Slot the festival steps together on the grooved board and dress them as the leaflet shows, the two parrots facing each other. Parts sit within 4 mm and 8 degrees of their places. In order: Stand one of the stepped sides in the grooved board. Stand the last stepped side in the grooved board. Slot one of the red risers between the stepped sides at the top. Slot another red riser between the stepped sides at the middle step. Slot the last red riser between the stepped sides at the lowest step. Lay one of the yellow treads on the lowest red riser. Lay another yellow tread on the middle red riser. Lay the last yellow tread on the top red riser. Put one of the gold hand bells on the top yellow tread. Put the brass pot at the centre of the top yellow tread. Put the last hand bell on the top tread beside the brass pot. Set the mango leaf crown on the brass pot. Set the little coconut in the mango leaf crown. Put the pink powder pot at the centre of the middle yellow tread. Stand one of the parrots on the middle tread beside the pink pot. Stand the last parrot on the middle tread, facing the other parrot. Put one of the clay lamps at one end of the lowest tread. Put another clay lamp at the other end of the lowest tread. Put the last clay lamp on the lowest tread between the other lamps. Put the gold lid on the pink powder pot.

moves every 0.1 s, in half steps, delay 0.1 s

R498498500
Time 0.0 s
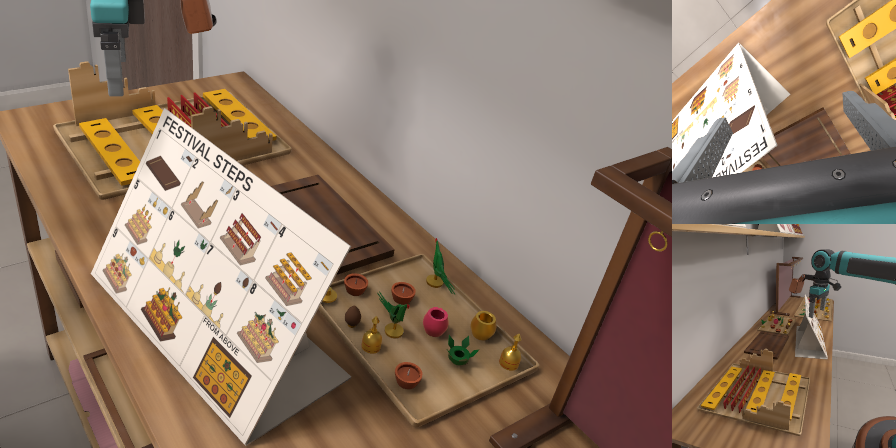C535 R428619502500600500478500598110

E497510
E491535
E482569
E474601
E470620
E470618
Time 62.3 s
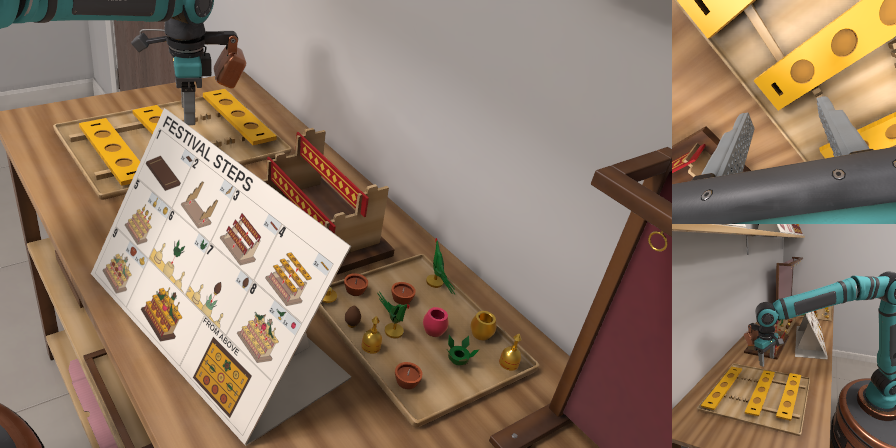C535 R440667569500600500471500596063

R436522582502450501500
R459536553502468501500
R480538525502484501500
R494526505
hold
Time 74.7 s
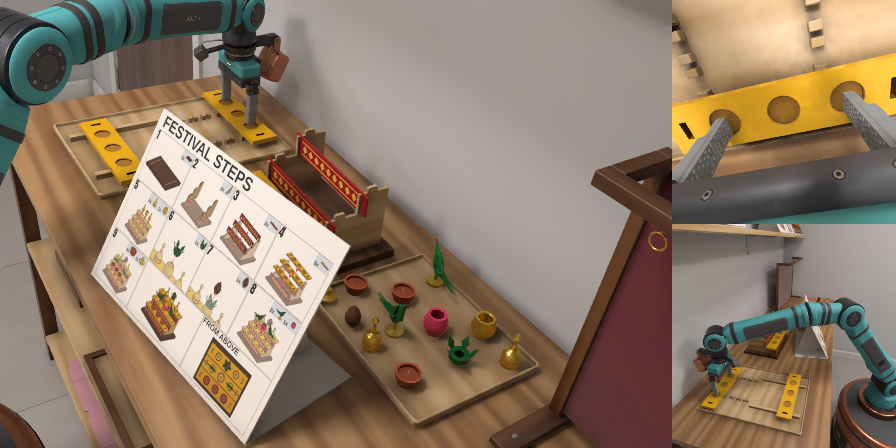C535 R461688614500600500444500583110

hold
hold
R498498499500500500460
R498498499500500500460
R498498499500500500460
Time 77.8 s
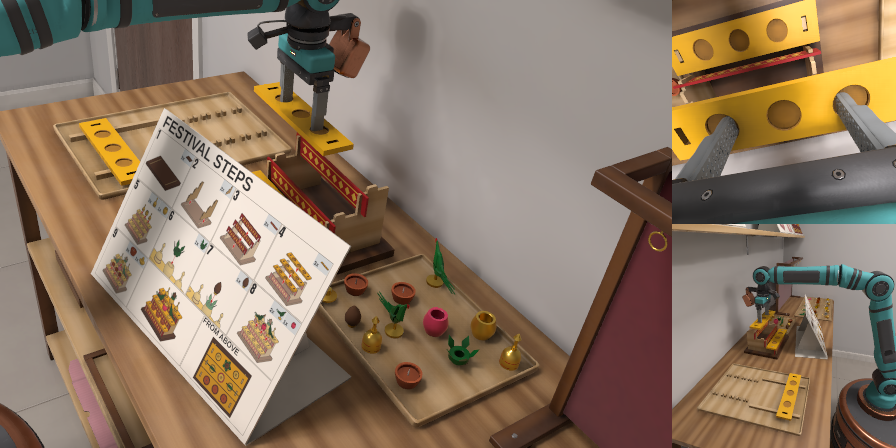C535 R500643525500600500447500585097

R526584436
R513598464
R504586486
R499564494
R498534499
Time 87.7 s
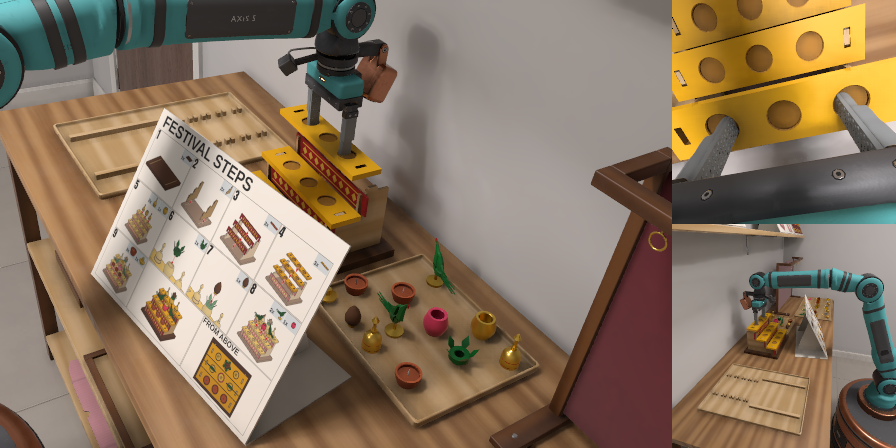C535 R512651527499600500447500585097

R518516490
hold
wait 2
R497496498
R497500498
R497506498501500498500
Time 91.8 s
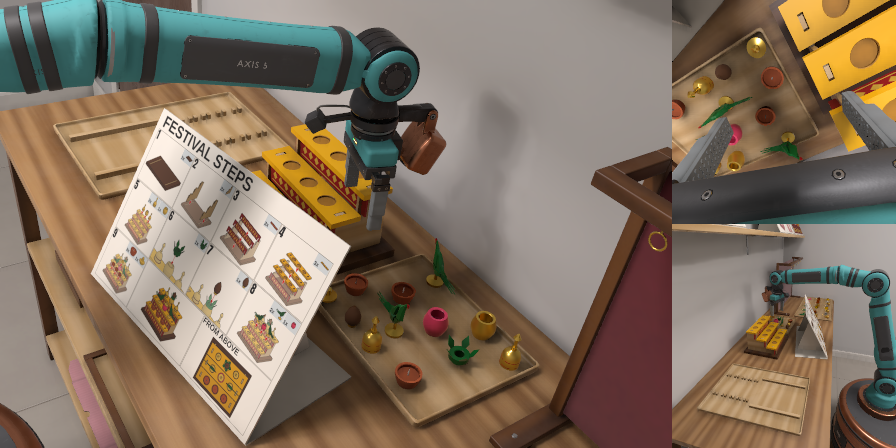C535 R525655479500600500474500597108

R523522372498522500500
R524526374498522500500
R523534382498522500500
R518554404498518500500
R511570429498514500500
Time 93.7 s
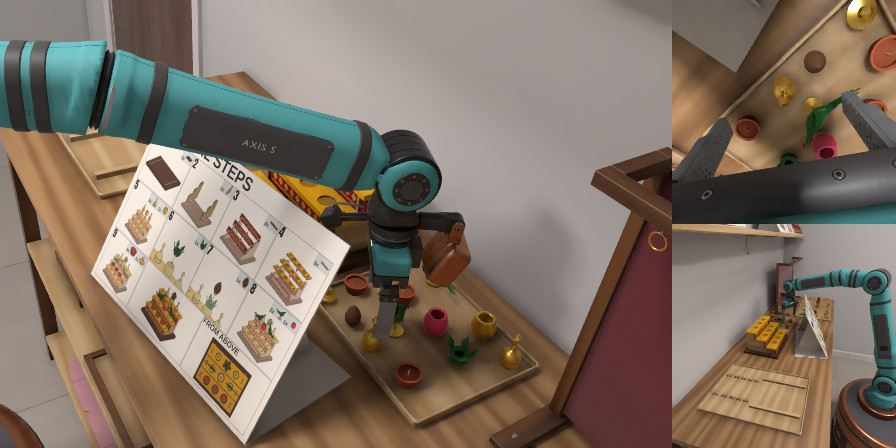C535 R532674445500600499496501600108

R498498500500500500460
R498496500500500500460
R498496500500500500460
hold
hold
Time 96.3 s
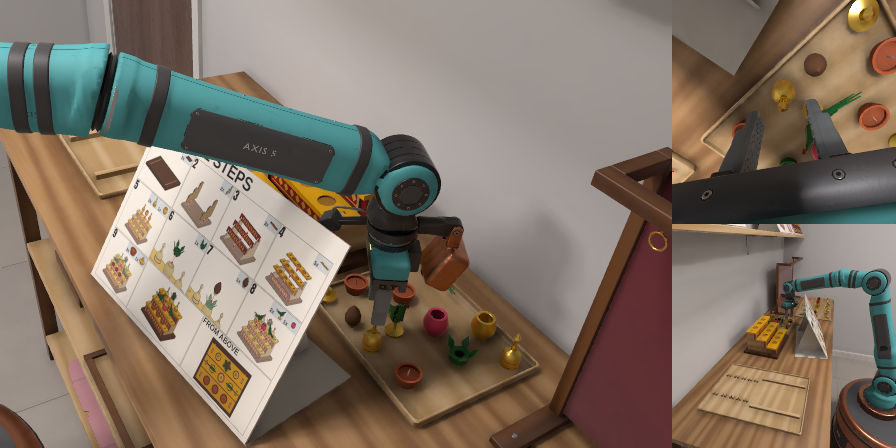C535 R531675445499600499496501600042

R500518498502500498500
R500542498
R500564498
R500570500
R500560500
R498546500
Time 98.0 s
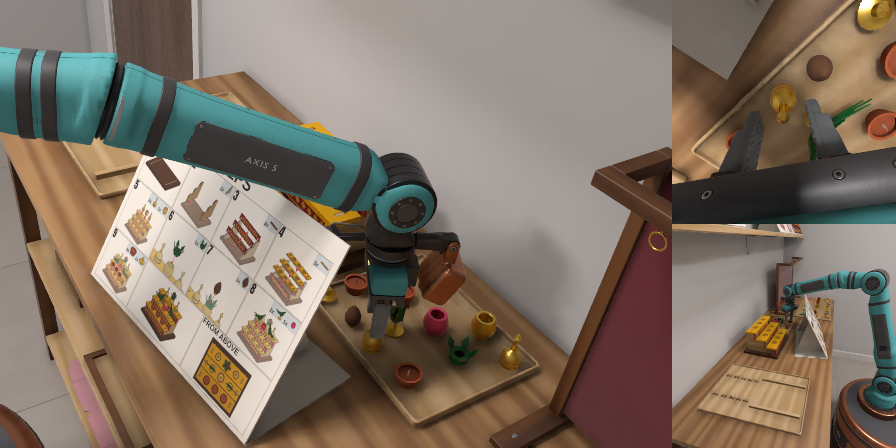C535 R532680445500600500496500600042

R498470502
hold
hold
hold
R498520498500498500500
R500544498
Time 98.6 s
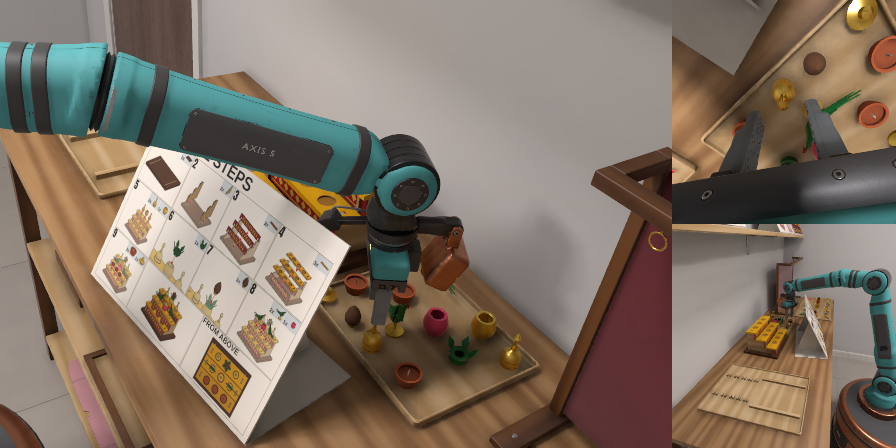C535 R532675445499600500497500600042

R500568498
R500572500
R498562500
R498546500
R498524500
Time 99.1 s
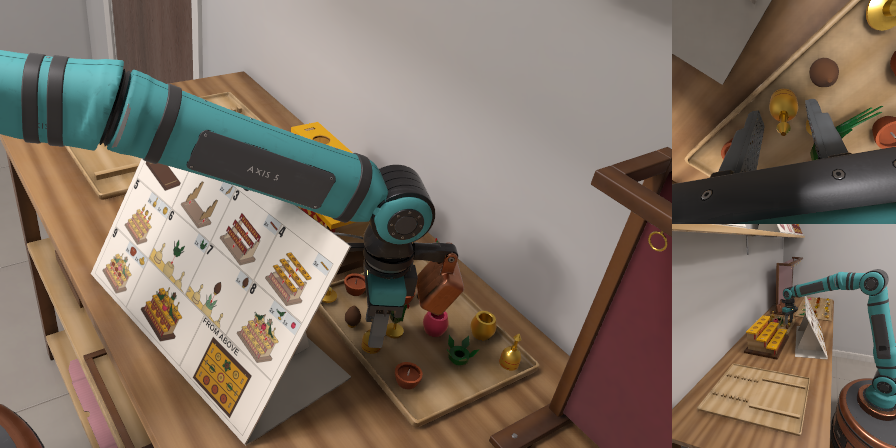C535 R532688445500600500496500600042

R498518500
hold
hold
hold
R496490502
R496468502
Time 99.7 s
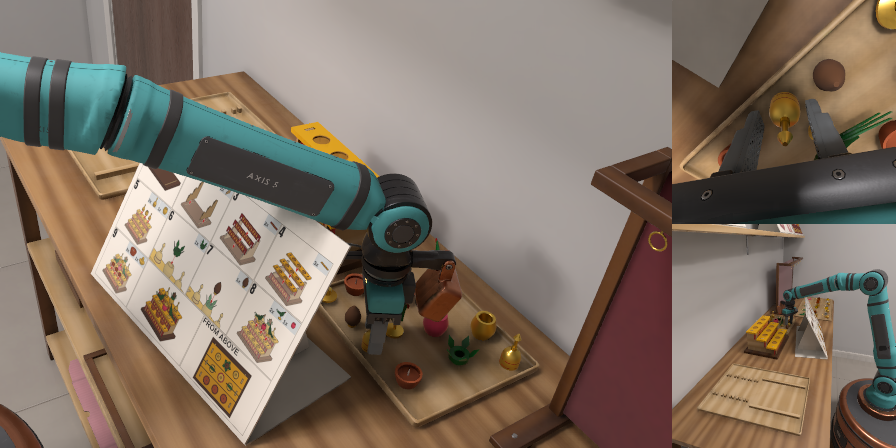C535 R532690445500600500496500600042

R496440502
R496420500
R494424500
R494446500
R498472502
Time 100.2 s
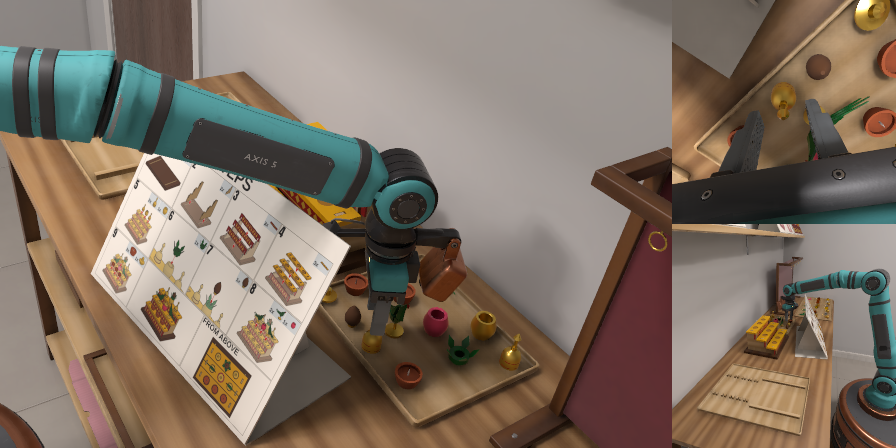C535 R532677445500600500496500600042

R496486502
hold
R498496500
hold
R500502498
R500520498
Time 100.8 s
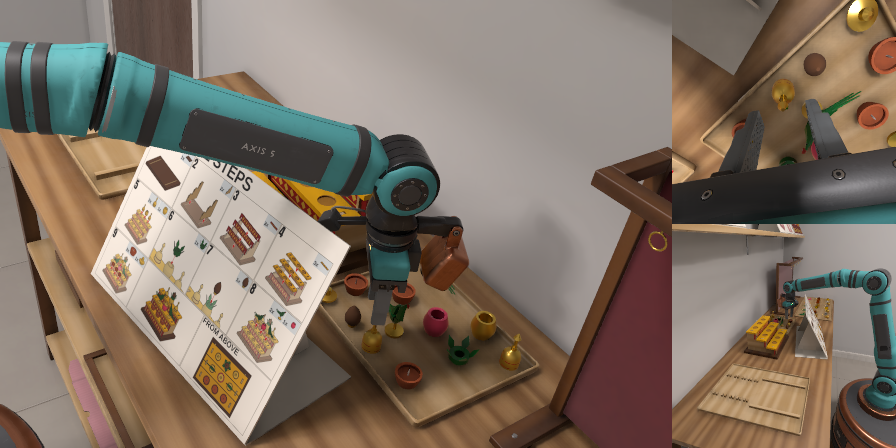C535 R531675445499600500496500600042

R500542498
R500564498
R500572498
R500562500
R498546500
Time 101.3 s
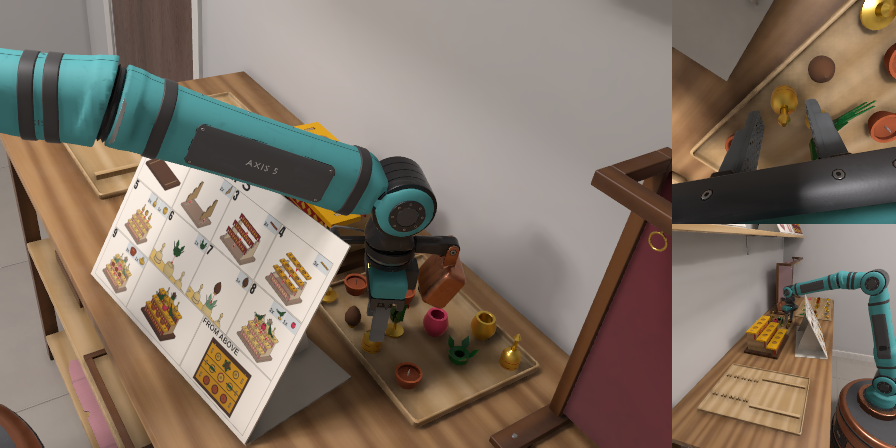C535 R532685445499600500496500600042

R498524500
hold
R496512502
hold
hold
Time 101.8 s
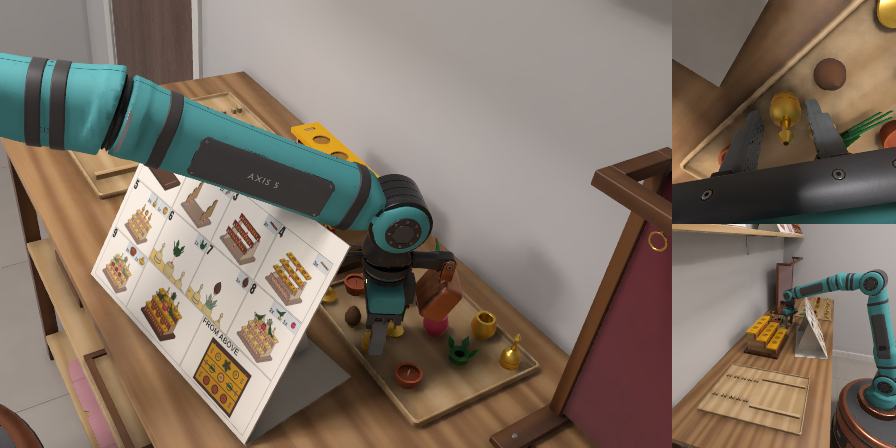C535 R532690445500600500496500600042

R496490502
R496468502
R496440502
R496420502
R494424502
R494446502
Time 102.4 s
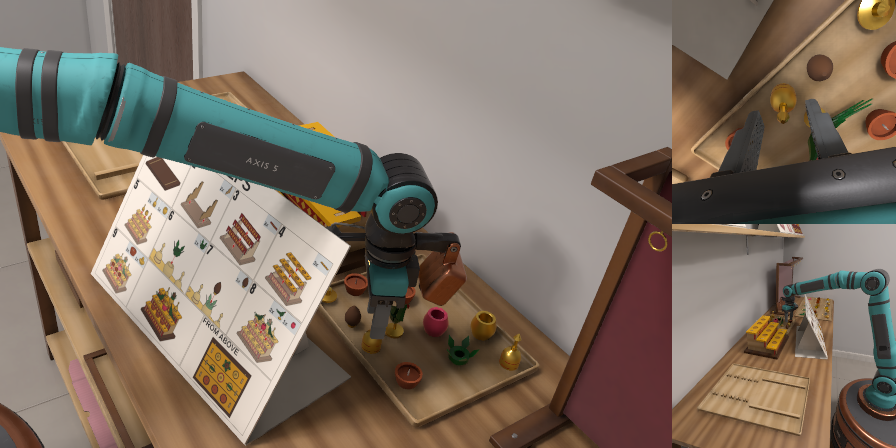C535 R532680445499600500496500600042

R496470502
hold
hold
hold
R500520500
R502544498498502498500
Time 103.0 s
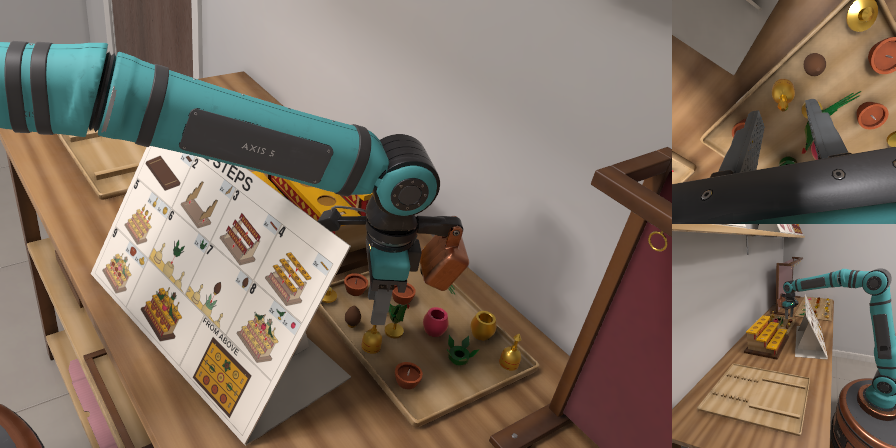C535 R531675445499600500496500600042

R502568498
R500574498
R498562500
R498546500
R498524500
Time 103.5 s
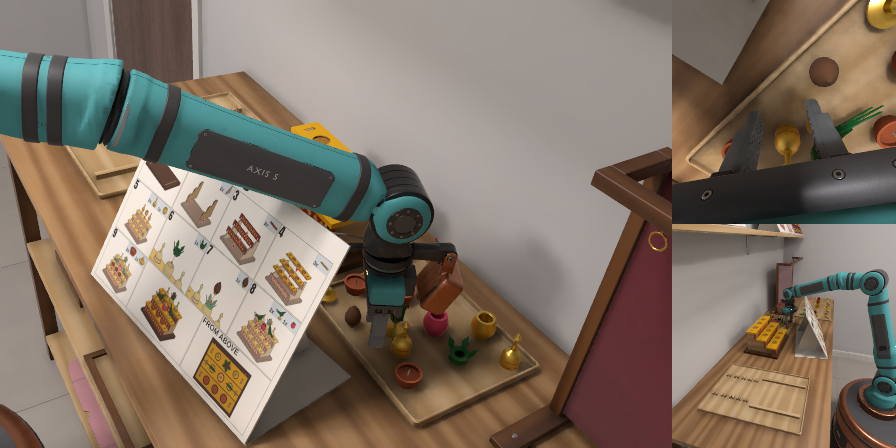C535 R532688445500600499497501600042

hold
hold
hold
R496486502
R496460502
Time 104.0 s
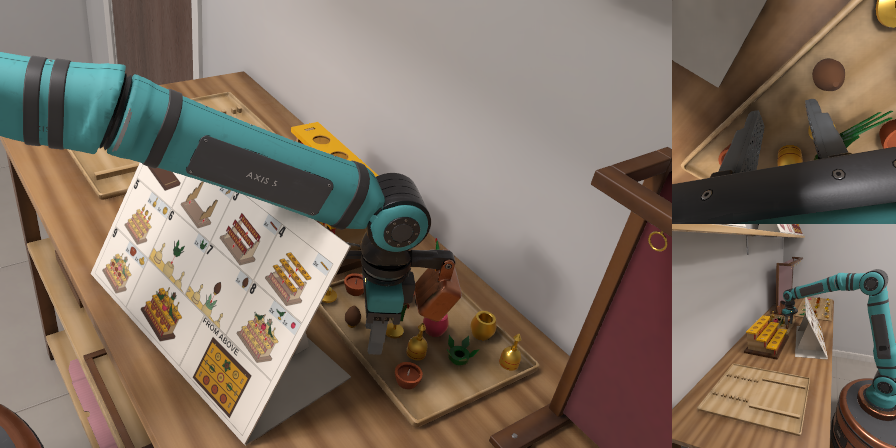C535 R532690445501600499497501600042

R496422502
R496388500
R494378500
R498388500
R500414500
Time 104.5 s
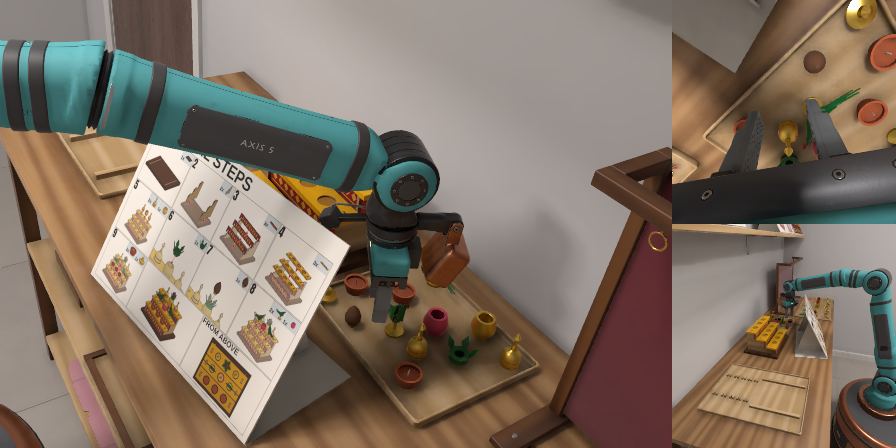C535 R532671445500600499497501600042

R500438500
R498466500
hold
hold
hold
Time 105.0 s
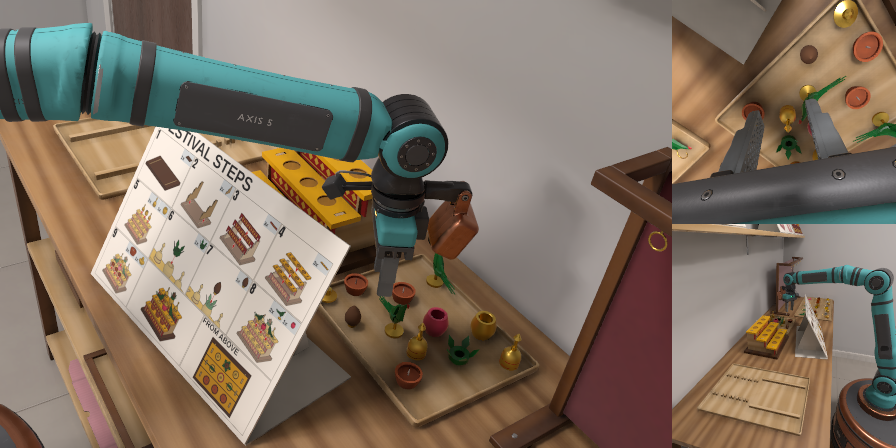C535 R532661445500600499497501600042

B501500500
B509503500
B523509500
B535514500
B539515500
B532512500
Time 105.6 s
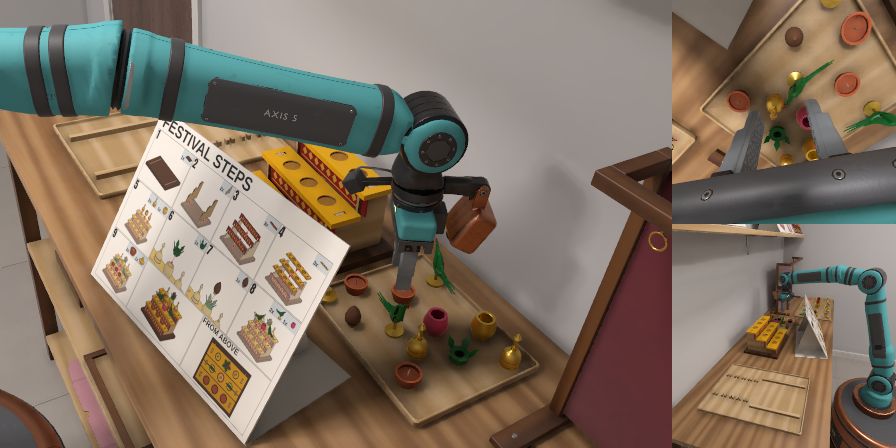C535 R541662451500600499497501600042

B518507500
hold
hold
hold
hold
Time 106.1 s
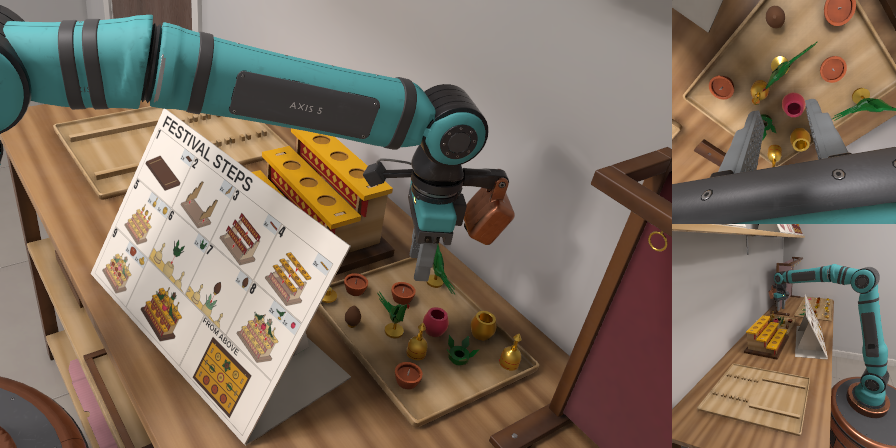C535 R546661455500600499497501600042

R500500500
hold
hold
R503510482500508500500
R509526464500516500500
R513544444502524500500
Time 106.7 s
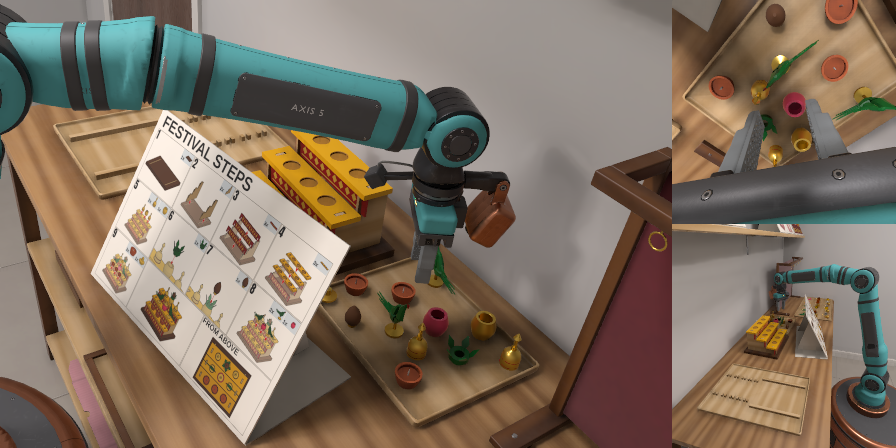C535 R546662453500600499499501600042

R516552438502526500500
R512548451502520500500
R506540471
R501524490
hold
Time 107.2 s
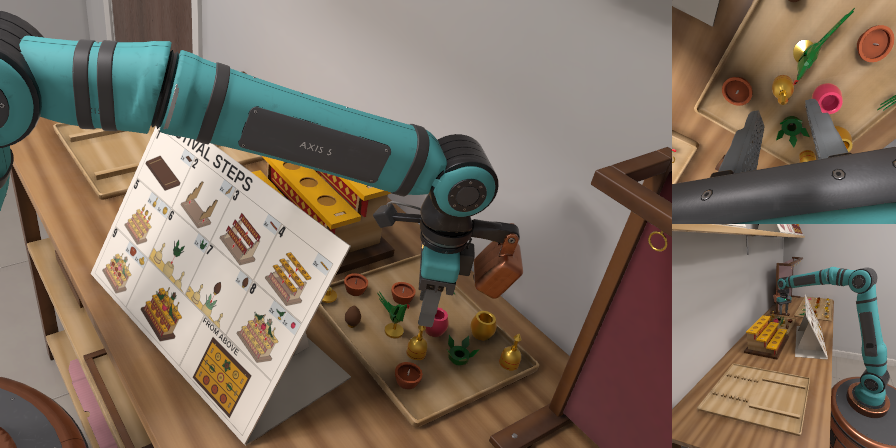C535 R549673443500600501513500599042

hold
hold
R498520502498502500500
R496546503
R496572503
R498578500
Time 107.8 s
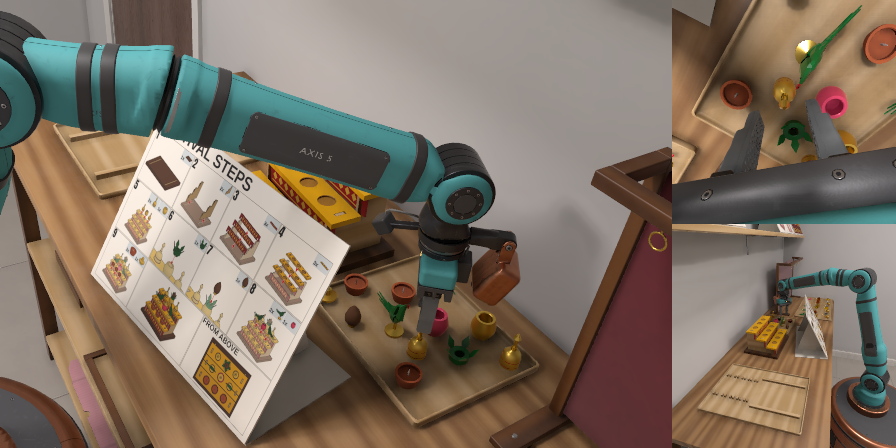C535 R549677443500600500514500599042

R498568500
R498550500
R498526500500500498500
hold
hold
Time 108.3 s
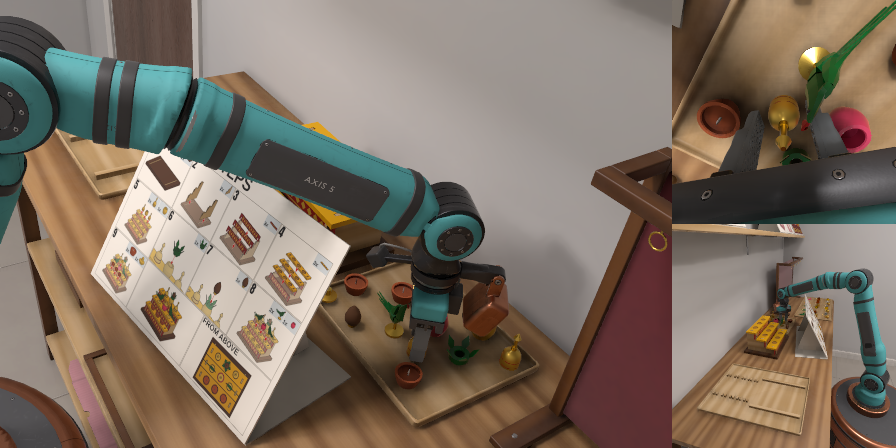C535 R549691443499600499514501599042

hold
R498498500500500500460
R498498500500500500460
R498498500500500500461
hold
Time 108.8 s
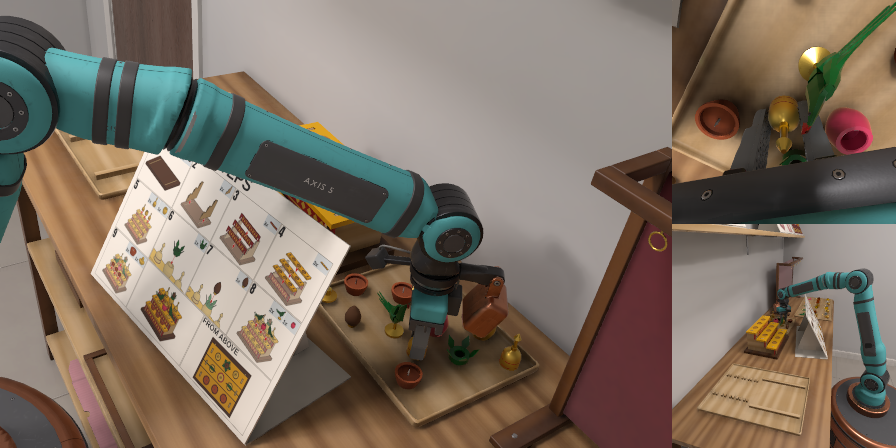C535 R549691443500600499514501599028

R498484500
R498458500
R498422500
R498392500
R496374503
R497368505
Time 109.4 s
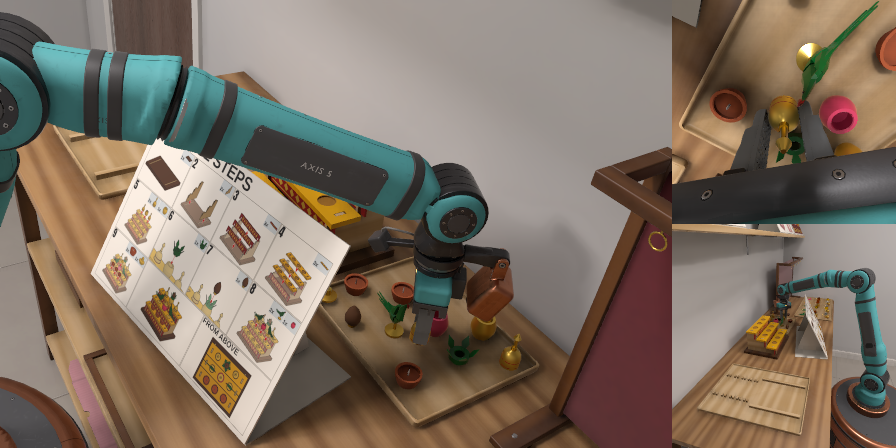C535 R549681443500600499514501599028

R491372519
R480382543
R468408571
R457438595
R449468612
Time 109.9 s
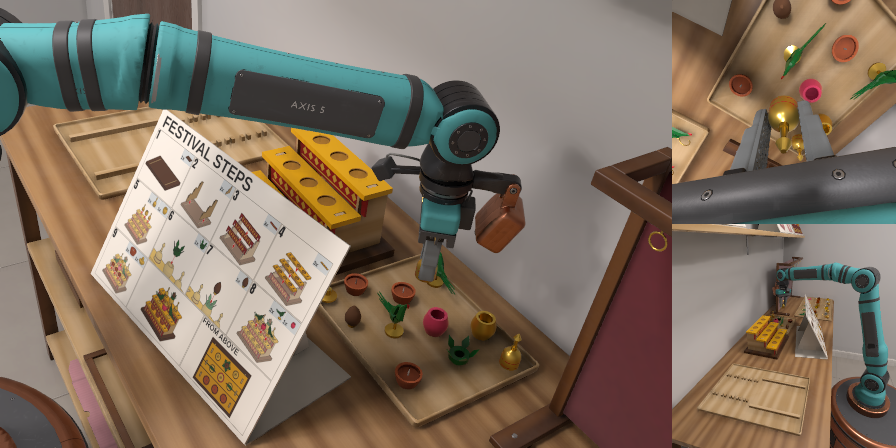C535 R546654450500600499514501599028

R446486621
R444494621
R446498621
R444498621
R446498621
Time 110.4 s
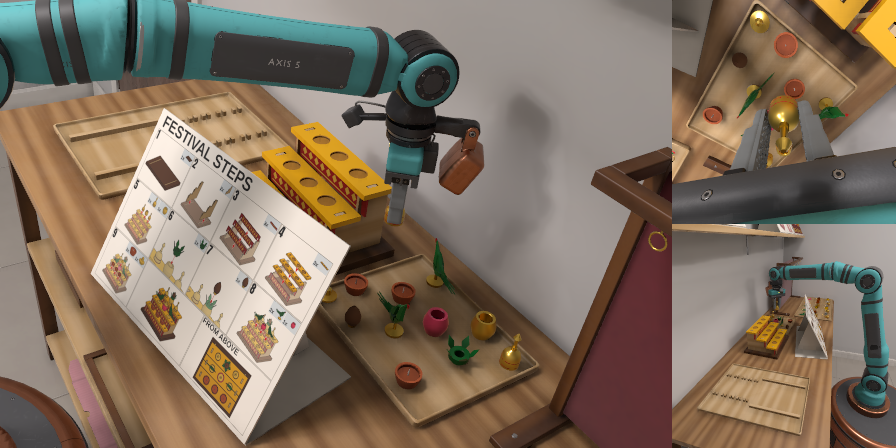C535 R534651478500600499514501599028

R444498621
R446498621
R446498621
R446498621
R446498619
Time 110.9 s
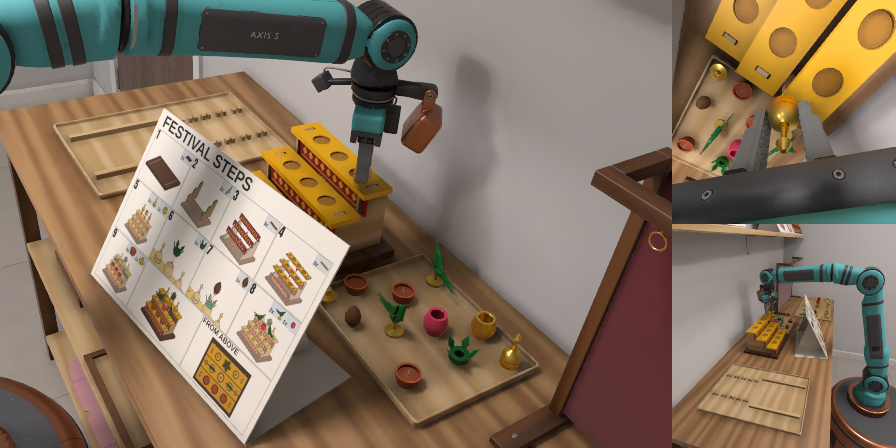C535 R522651505500600499514501599028

R444496619
R446496617
R449496612
R457498595
R468498571
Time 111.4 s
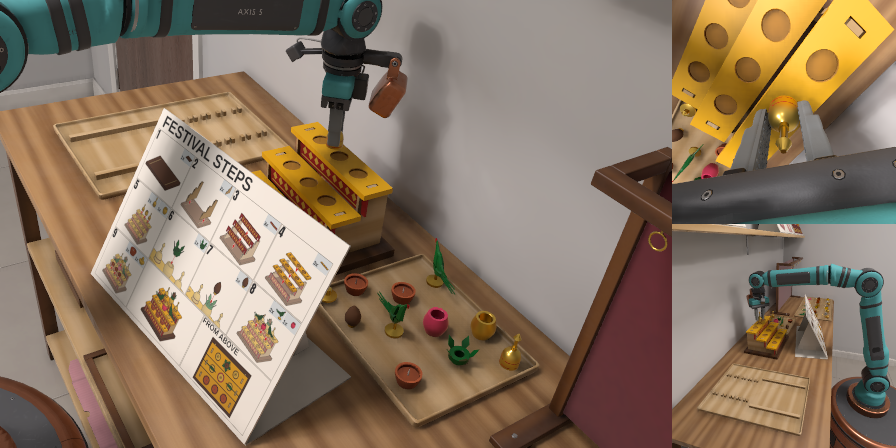C535 R512651528500600499514501599028

R478498542
R488498518
hold
hold
R500496498
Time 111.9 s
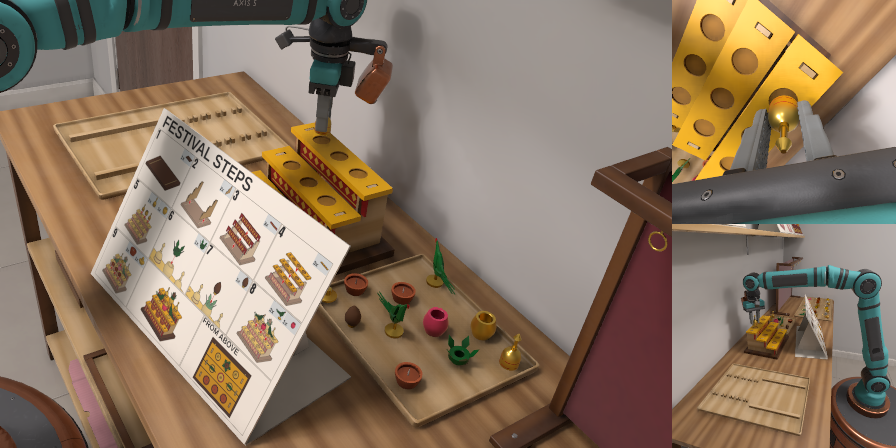C535 R507651538500600499514501599028

hold
R498504498
R498518498
R498526498
R498528498
R498518498502500498500
R498508498
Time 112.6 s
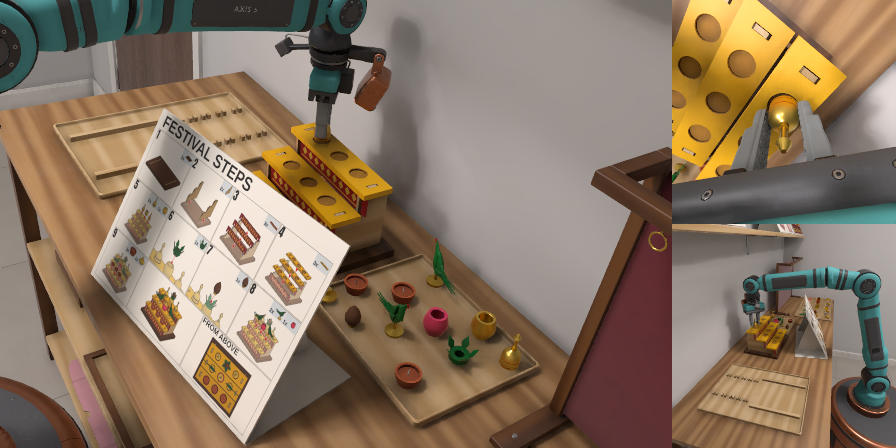C535 R507656538500600499514501599028

hold
hold
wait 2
R500498498500500500519
hold
hold
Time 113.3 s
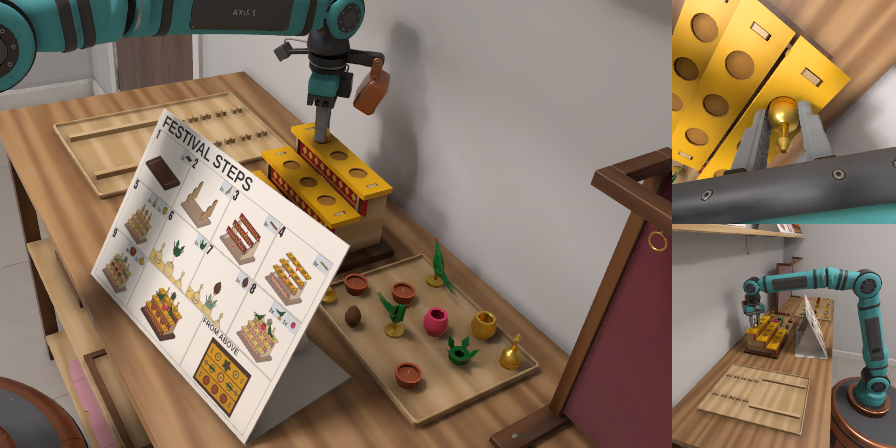C535 R507656538501600500514500599032

hold
R497482496
R498458498
R499424496
R503396492500502500500
